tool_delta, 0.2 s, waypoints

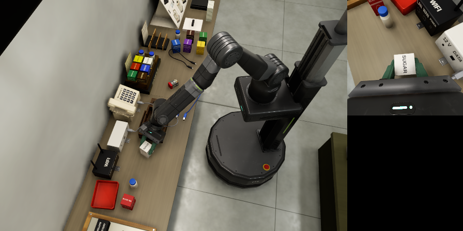R -129 1203 559, -34 81 -48, -81 0 59, 44. Base. Camera 1253, 0 85 53, 100 0 0

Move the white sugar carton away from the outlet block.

R497500504500500500498 B500500500
